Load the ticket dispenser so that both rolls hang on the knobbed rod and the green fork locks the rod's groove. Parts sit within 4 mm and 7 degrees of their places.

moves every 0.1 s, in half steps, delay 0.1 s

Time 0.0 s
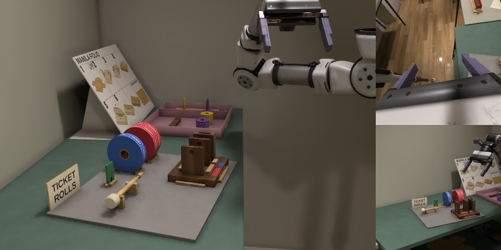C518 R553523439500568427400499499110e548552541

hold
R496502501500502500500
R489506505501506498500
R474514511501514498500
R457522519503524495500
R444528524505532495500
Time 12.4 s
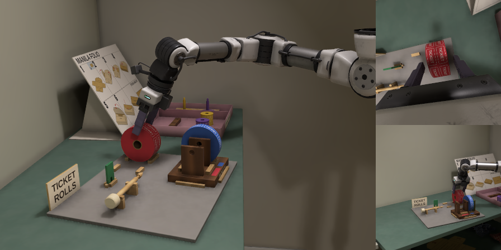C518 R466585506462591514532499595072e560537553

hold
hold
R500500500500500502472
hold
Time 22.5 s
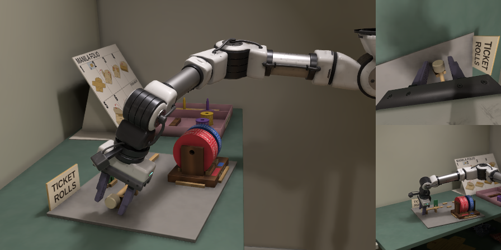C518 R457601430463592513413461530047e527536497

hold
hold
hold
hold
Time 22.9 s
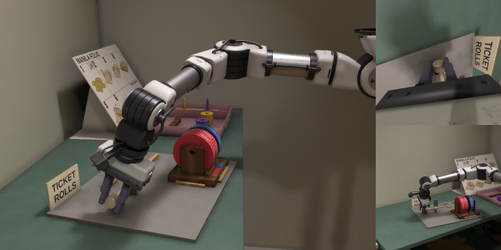C518 R457602430463592513413461530026e527536497

R500500500500500500493
R500500500500500500504
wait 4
R500490500
R502478500
R506468500
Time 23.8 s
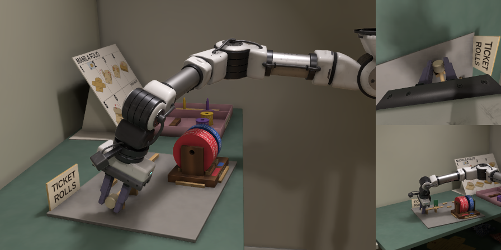C518 R457600430463592513413461530027e527534497

R514464498
R530468497500500498500
R550474494
R576482491499500496500
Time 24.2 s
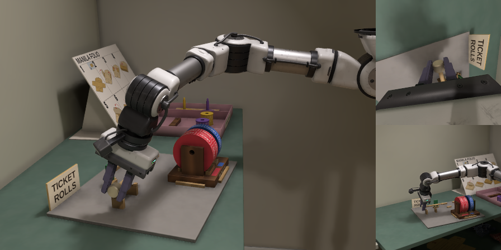C518 R461594429464592513413461530027e528530500

R590484490499500494500
R590486490499500494500e509490527
R580488490499500494500
R560492493499500494500
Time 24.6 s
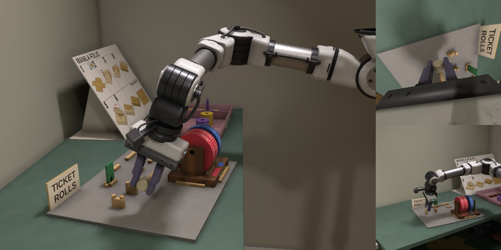C518 R478590427466593512412464530027e530528505

R542492495
R524496498
R512498497
hold
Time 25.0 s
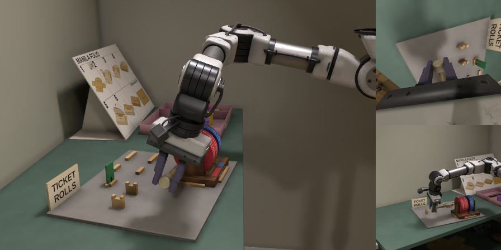C518 R486589427468594511411466530027e530527506

hold
R500500500
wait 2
R502500510500500498500
R506500517
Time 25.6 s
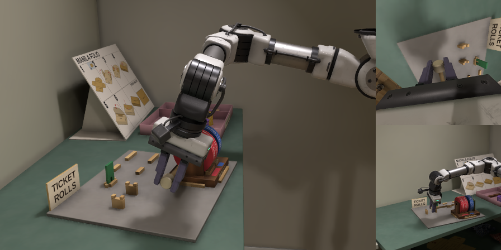C518 R487589427468594511411466530027e530527507

R508500525
R509498529
R510498531
R512498530
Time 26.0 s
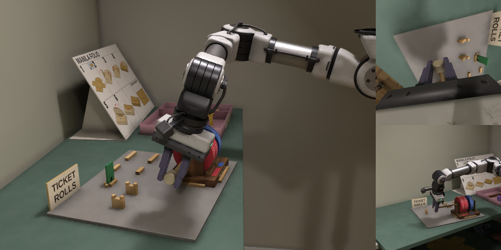C518 R488589433469594511411467530027e532526512

R512500530
R510500531
R510500532
R512500532
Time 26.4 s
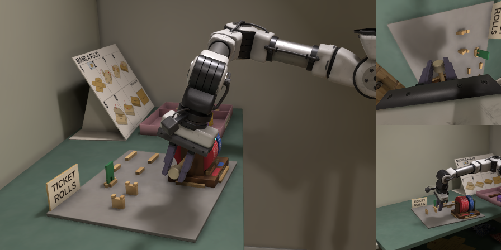C518 R491589438469594511411467530027e535525518

R510500532
R510502532
R511502534
R512502532
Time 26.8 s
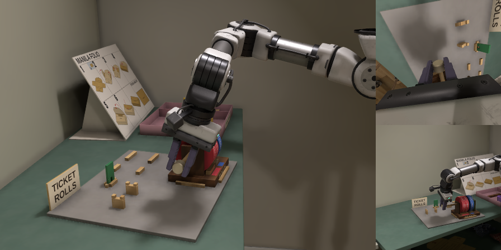C518 R493589445469594511411467530027e538525524

R512500532
R512500532
R510500532
R510500531
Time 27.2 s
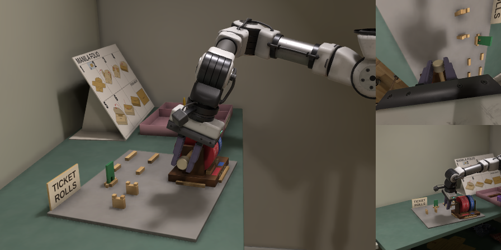C518 R495589451469594511411467530027e541524530

R510500532
R512498532
R511500534
R510500531
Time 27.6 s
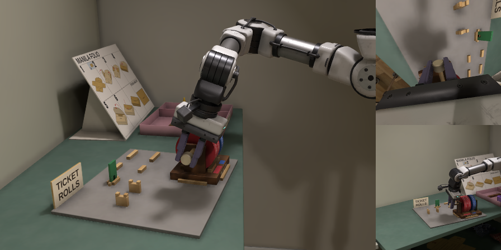C518 R497589457469594511410467530027e545524536

R510500531
R511500528
R508500523
R503500514
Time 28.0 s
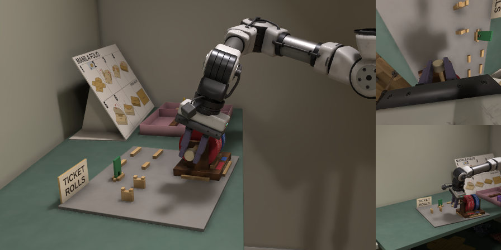C518 R499589463469594511410467530027e549524540

R501500506
R500500502500502500514
hold
hold
hold
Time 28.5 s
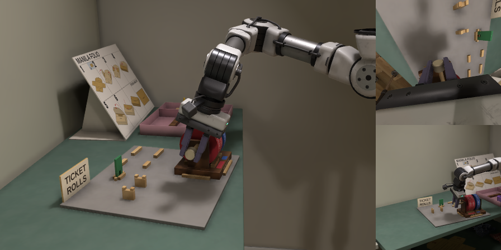C518 R499589463469594511411467530034e550524541

hold
hold
hold
hold
R499500496
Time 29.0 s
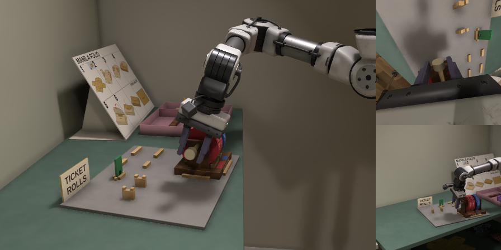C518 R499589463469594511411467531041e549524541

R499500494
R499500494
hold
R500500498
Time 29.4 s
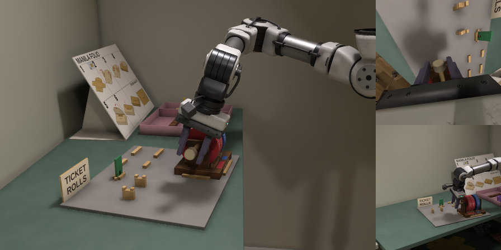C518 R499589462469594511411467531041e549524540

R498500500500500500480
hold
R500500500
hold
hold
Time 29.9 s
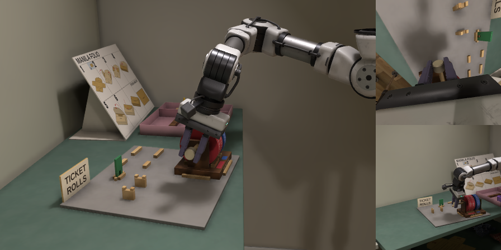C518 R499589462469594511411467531027e549524540

hold
R500500500500500500493
hold
hold
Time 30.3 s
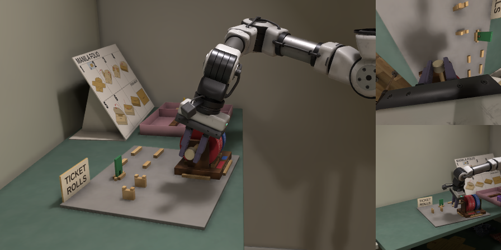C518 R499589462469594511411467530027e549524540

hold
R498500492
R497500486
R493500479
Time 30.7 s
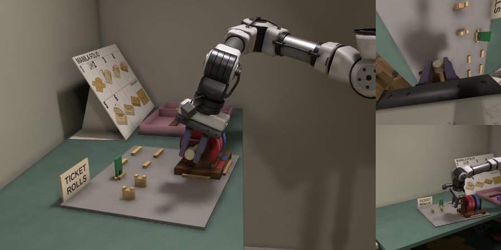C518 R499589462469594511411467531027e548524539

R492500475
R491500473
R491500473
R491500473
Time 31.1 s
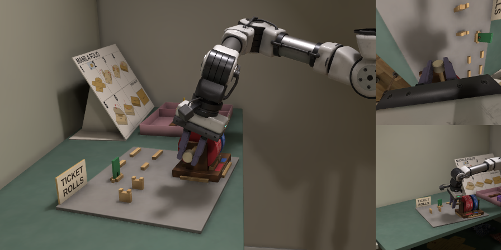C518 R497589458469594512411467531027e545524535

R491500473e482510480
R492500475
R492500475
R494500483
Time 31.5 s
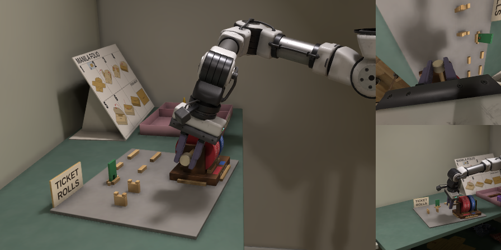C518 R495589453469594512411467531027e542525531

R497500488
hold
hold
hold
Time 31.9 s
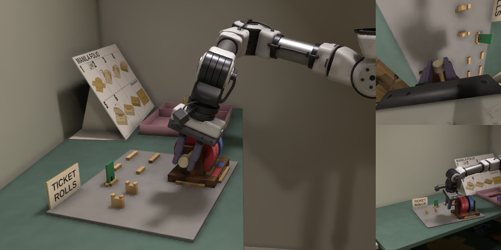C518 R495589451469594512411467531027e541525530

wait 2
R498500499500500500500
R498502499502502500500
R498504499504502499500
R500504498506502499500
R500504500
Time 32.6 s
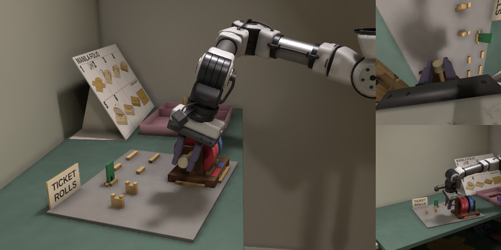C518 R495589452470594514411467531027e540524528

R501504504503502497500
R504502509
R505502513
R506502517500500500500
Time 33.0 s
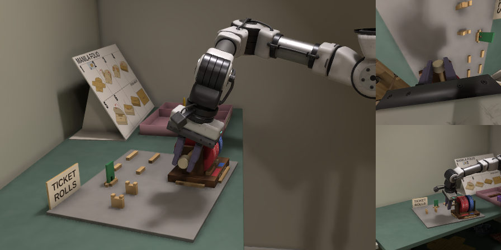C518 R495590452471594515411467531027e540524528

R507502519
R506502515
R502502510
hold
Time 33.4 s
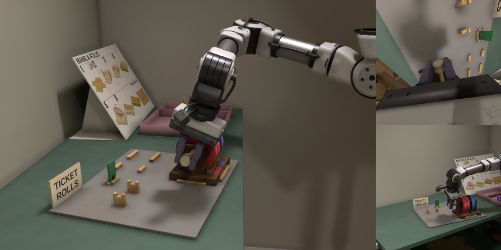C518 R496589454470594515411467531027e542524531

hold
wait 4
R501504506504500499500
hold
R500504506506500499500
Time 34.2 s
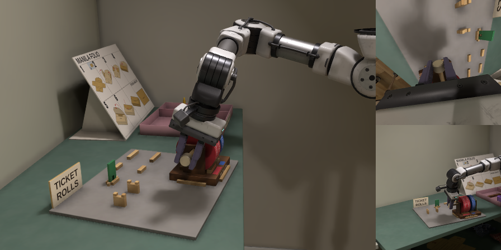C518 R496590455470594516411467531027e542524530

R500504508
R501504510
R503504514
R503502514
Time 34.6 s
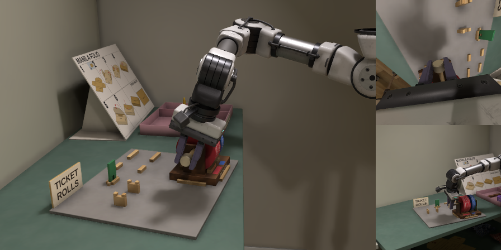C518 R496590455471594517411467530027e542524530

R504502516500500500500
R504500516498500500500
R503500514498500500500
hold
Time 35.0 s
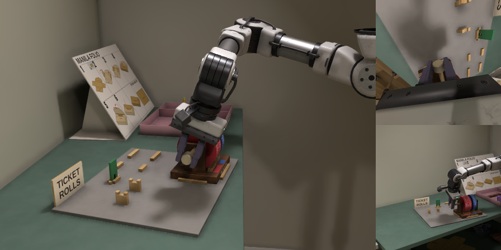C518 R497590458470594516411467530027e544524533

R501502504
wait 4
R500502500
R500502498
R499504496501500498500
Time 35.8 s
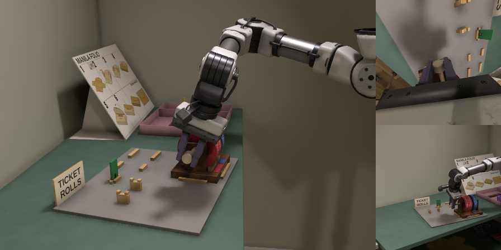C518 R497590458470594516411467530027e544524533

R499504496503498497500
R499504494
R499502496502498500500
hold
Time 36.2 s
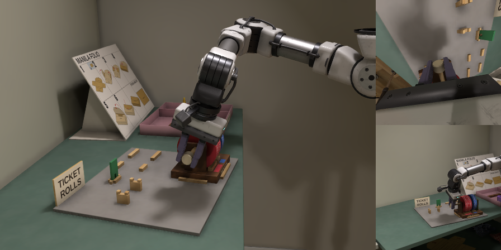C518 R497590457471594517410467529027e543523532

hold
hold
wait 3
R499500502498500500500
R500500506
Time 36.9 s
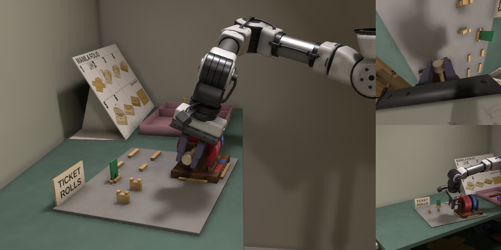C518 R497590457471594517410467529027e543523532

R502502510
R503502514
R503502514
R503502512
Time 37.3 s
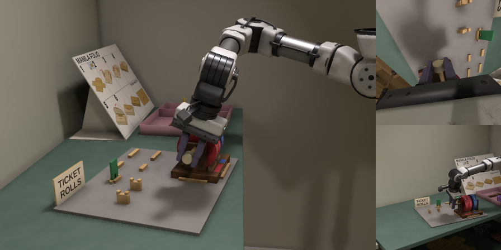C518 R497590459470594516410467529027e544523534

R502502508
hold
hold
hold
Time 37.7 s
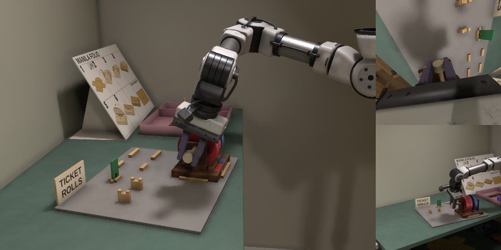C518 R498590459470594516410467529027e545523535

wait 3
R501504506504500499500
hold
hold
R500504506
R500504508504500499500
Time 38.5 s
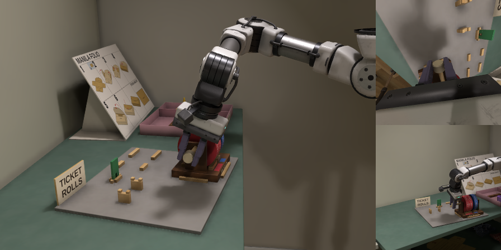C518 R498590460470594517410467528027e545523534

R502504510
R502504510
R502504510
R502504510
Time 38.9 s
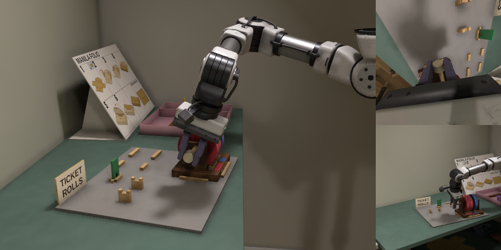C518 R498590460470594517410466528027e545523535

hold
hold
hold
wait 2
R500502506505500511500
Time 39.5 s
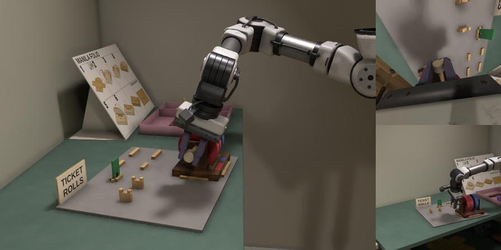C518 R498590461470594518410466528027e545523535

R498502507508500523500
R498500507510500531500
R498500507510500531500
R500500506510500532500
